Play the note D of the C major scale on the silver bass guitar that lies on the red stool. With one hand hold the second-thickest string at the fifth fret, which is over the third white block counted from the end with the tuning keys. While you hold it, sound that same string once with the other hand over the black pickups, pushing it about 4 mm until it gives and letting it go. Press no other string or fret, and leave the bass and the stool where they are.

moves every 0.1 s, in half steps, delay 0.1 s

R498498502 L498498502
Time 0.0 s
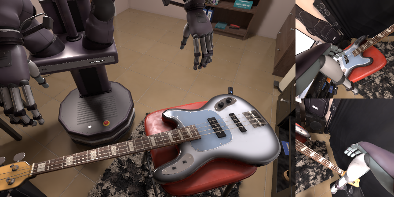C548 R429583324500600500526500403114t515476637i521609641m504609641r487610636l472611618e356492408 L540586383500600500474500597114t515524637i521391641m504391640r487390636l472389618e480492470

Rt508505502i500504499m500501500
Rt538528503i502518494m500509500r500505499l500501500
Rt565565490i503529487m500533495r498518496l497506496
Rt559596465i505539476m500541490r497533489l494513491
Rt515605447i503525483m500544478r496537484l490521483
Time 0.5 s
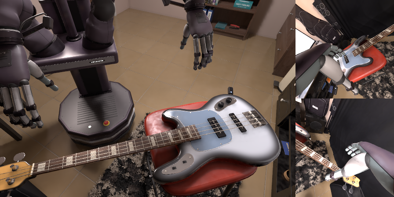C548 R429583324500600500526500403106t558505640i523628634m504624640r487618635l471611618e356492408 L540586383500600500474500597114t515524637i521391641m504391640r487390636l472389618e480492470

Rt482576457i502513489m500526483r497526484l490521481
Rt475539477i501507492m500510491r498512489l494510491
Rt484512495i501503496m500498501r499507493l497504496
Rt493497507i502491508m500461523r500489509l499498501
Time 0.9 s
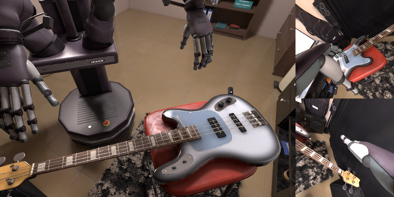C548 R429583324500600500526500403033t570614584i526655615m504667620r483656616l460632602e356492408 L540586383500600500474500597114t515524637i521391641m504391640r487390636l472389618e480492470

Rt491487515i503481517m501394513r503433526l503466519
Rt483480518i502466524m502374458r508380494l512415508
Rt475480512m501417424r508395439l517404462
Rt481487506r508448425l514441439
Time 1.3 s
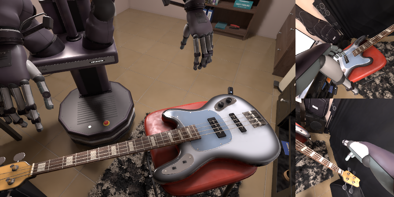C548 R429583324500600500526500403000t555603600i529636631m505555629r484581638l464587622e356492408 L540586383500600500474500597114t515524637i521391641m504391640r487390636l472389618e480492470

Rt490496500i500493503l506485454
Rt497497501m500501494r499501487l502501484
Rt499497501l501501494
Rt500497501r500501498l500502496 Lt508495502i500496499m500499500
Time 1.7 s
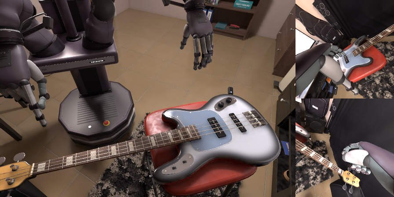C548 R429583324500600500526500403000t535592604i529618640m505531569r492529563l478528561e356492408 L540586383500600500474500597114t515524637i521391641m504391640r487390636l472389618e480492470

Lt538472503i502482494m500491500r500495499l500499500
Rr500500499 Lt565435490i503471487m500467495r498482496l497494496
Lt560404465i505461476m500459490r497467489l494487491
Lt515395447i503475483m500456478r496463484l489479483
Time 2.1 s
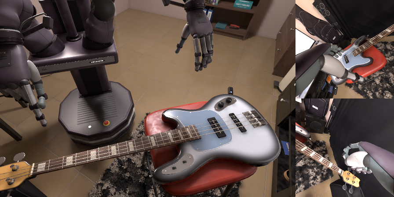C548 R429583324500600500526500403000t535589605i529617640m505532567r491530561l478530557e356492408 L540586383500600500474500597106t558495640i523372634m504376640r487382635l471389618e480492470

Lt481424457i502487489m500474483r497474484l490479481
Lt474462478i501493492m500490492r498488489l494490491
Lt485488495i501497497m500502501r499494493l498497496
Lt493502507i502509508m500539523r500511509l499502501
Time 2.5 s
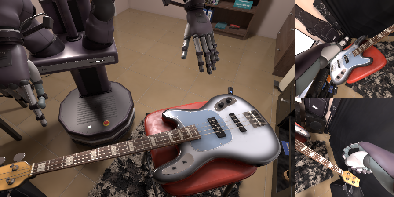C548 R429583324500600500526500403000t535589605i529617640m505532567r491530561l478530557e356492408 L540586383500600500474500597033t569387585i526345615m504333620r483344616l460368601e480492470

Lt490513515i503520517m501606513r503567526l503534518
Lt482520517i502534523m502626458r508619494l512585508
Lt473520512i501526516m501583424r508605439l517596464
Lt481513505r508552425l514559440
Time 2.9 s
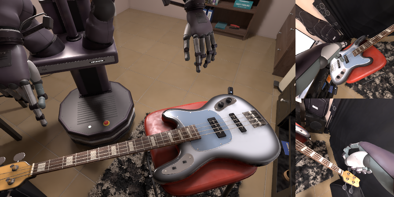C548 R429583324500600500526500403000t535589605i529617640m505532567r491530561l478530557e356492408 L540586383500600500474500597000t554397600i529365631m505445629r483420638l464412620e480492470

Lt490503499i500506503m500500478l506515455
Lt499503501i500503502m500499494r499499487l502499485
Lt501503501i500502501r500499496l501499494
R504512502 L511506493502500500500l500498495
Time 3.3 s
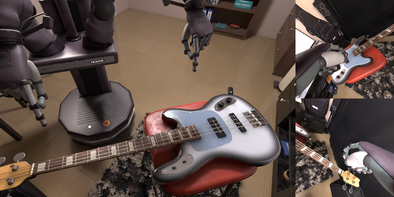C548 R429583324500600500526500403000t535589605i529617640m505532567r491530561l478530557e356492408 L540586383500600500474500597000t534408604i529381640m505469568r491471563l478471561e480492470

R513532506502500500500 L532522483504500500500
R523556507504500500500 L555540472508500501500t499500500
R531572509504500500500 L572556464508500503500t499500500
R535582510504502500500 L581564459508500503500
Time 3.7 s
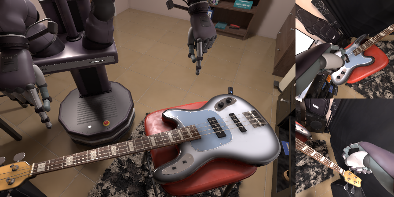C548 R431587324500600501526501403000t535589605i529617640m505532567r491530561l478530557e359493406 L544589380499600502474498597000t535411606i529382640m505468567r491471561l478469556e484494464

R535586512504502500500 L583570457508500503500
R533590510504502500500 L581572457508498501500
R529590509504500500500 L579576458508498501500
R529590509504500500500 L577578460508500501500
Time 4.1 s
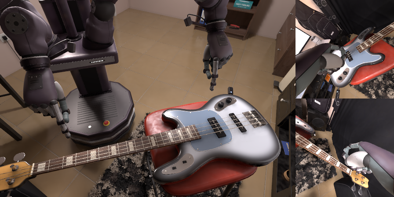C548 R437602326499600504525504403000t535589605i529617640m505532567r491530561l478530557e369497402 L559601373497600508474492596000t534411606i529382640m505468567r491471561l478469556e495503448

R525590509506500501500 L575582462508500501500
R523592509 L570586464508500501500
R519592506504502500500 L564590465508500501500
R517584506504502500500 L554584470508500501500
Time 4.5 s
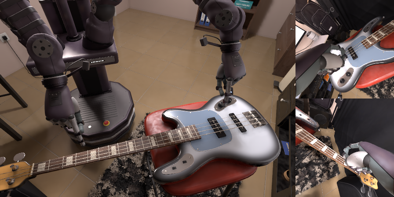C548 R442618327498600507525507403000t535589605i529617640m505532567r491530561l478530557e379503398 L572616367496599513474486596000t534411606i529382640m505468567r491471561l478469556e505517435

R514570504504502500500 L541572478508500501500
R508546503504500500500 L526546485
R502524502 L511522493
hold
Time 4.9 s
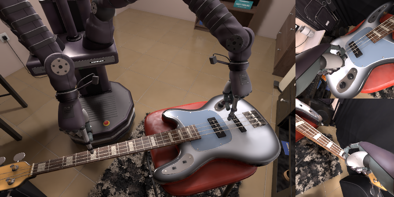C548 R445631328497600510524510403000t535589605i529617640m505532567r491530561l478530557e387509394 L580629362495598518475481595000t534411606i529382640m505468567r491471561l478469556e512532426

hold
L498498502
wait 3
R496496502 L496494502
hold
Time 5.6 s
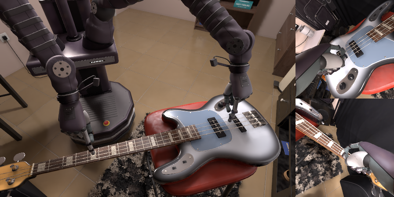C548 R445632328497599510524510403000t535589605i529617640m505532567r491530561l478530557e388510394 L581630362495598518474481595000t534411606i529382640m505468567r491471561l478469556e512533426

hold
hold
R498500502
R498510500 L500506502
R500520500 L500516502
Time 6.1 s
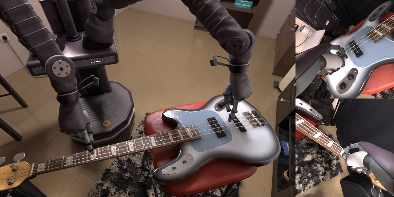C548 R445632328497599510524510403000t535589605i529617640m505532567r491530561l478530557e388510394 L581630362495598518474481595000t534411606i529382640m505468567r491471561l478469556e512533426

R500526500 L500522502
R500524502 L498520502
R498520502 L498514502
R498514502 L498510502
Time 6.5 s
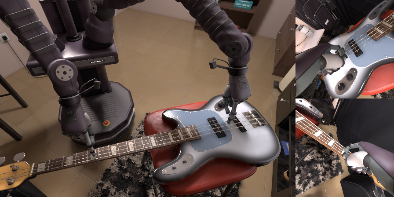C548 R445636328497599510524510403000t535589605i529617640m505532567r491530561l478530557e389512392 L581633362495598518474481595000t534411606i529382640m505468567r491471561l478469556e513534425

R496510502 L498506502
Ri501501500
hold
hold
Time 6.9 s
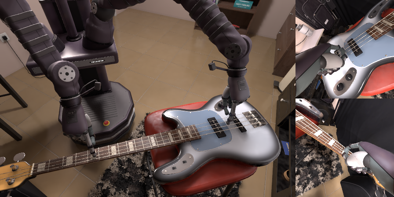C548 R445637328498600509524509403000t535589605i529616641m505532567r491530561l478530557e389512392 L581635362495598518474481595000t534411606i529382640m505468567r491471561l478469556e513535425

Ri501502499 L501498492
L502498484
Ri501503499 L502498478
Ri501503499 L502496480
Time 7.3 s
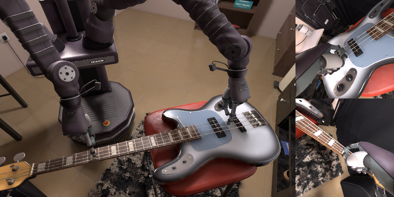C548 R445637328498600508524509403000t535589605i529616641m505532567r491530561l478530557e389512392 L581635361495598518474481595000t534411606i529384641m505468567r491471561l478469556e513536424

hold
Ri501503499 L499498490i501493498
Ri501504499
L498498496
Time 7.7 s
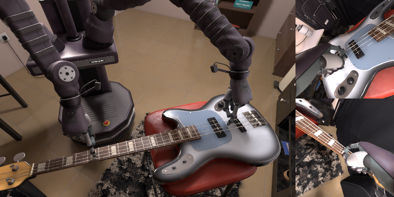C548 R445637328498600508524509403000t535589605i529617641m505532567r491530561l478530557e389512392 L582635359495598518475481595000t534411606i529390643m505468567r491471561l478469556e513538423

Ri501504498 Li500491497
L498496500i500490496
L495482508i500489496
L494462515i501486495
L492438515i501486495
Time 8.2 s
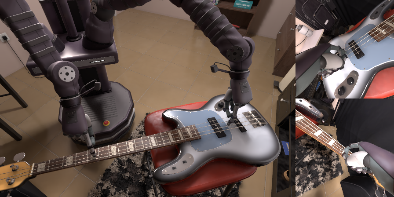C548 R445637328498600508524509403000t535589605i529617640m505532567r491530561l478530557e389512392 L582635359495598518475481595000t534411606i529389642m505468567r491471561l478469556e513538423

R496502504 L490422515i501493497
R493476505 L484414516i500503501
R489444511i501505499 L478406518i500506502
R481410522i501504499 L469404525i500505502
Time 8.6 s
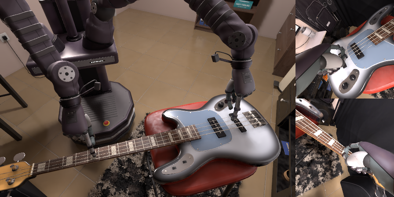C548 R445637328498600509524509403000t535589605i530618640m505532567r491530561l478530557e389512392 L580623362495598518475482595000t534411606i530377638m505468567r491471561l478469556e510530427

R472392537i500498501 L460406532
R462388552i499496501 L454412537
R453396561 L449420539
R448410567 L452432537
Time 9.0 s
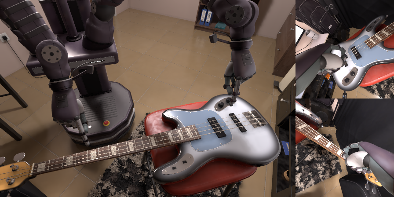C548 R441620333498600510524510403000t535589605i530619640m505532567r491530561l478530557e379502399 L575608366495598518474482595000t534411606i530382640m505468567r491471561l478469556e504517433

R451426563 L458446532
R465452544 L474466521
R481476522
hold
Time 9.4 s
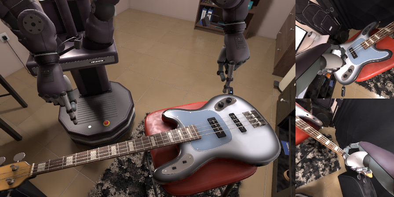C548 R433606343498600509524510403000t535589605i530618640m505532567r491530561l478530557e366493408 L568598372495598518474482595000t534411606i530382640m505468567r491471561l478469556e499508441

R498498502
L498498502
hold
hold
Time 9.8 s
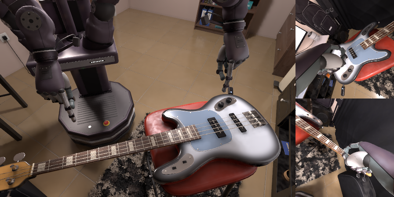C548 R433606344497599510524510403000t535589605i530618640m505532567r491530561l478530557e365493409 L567598372495598518474481595000t534411606i530382640m505468567r491471561l478469556e498508441

hold
hold
hold
hold
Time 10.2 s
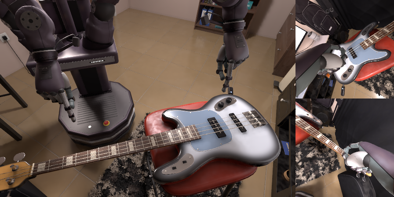C548 R433606344497599510524510403000t535589605i530618640m505532567r491530561l478530557e365493409 L567598372495598518474481595000t534411606i530382640m505468567r491471561l478469556e498508441

hold
hold
hold
hold
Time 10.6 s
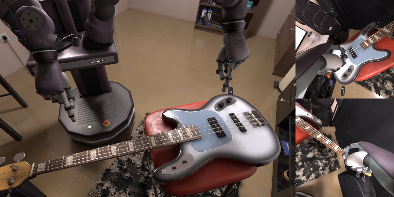C548 R433606344497599510524510403000t535589605i530618640m505532567r491530561l478530557e365493409 L567598372495598518474481595000t534411606i530382640m505468567r491471561l478469556e498508441

done
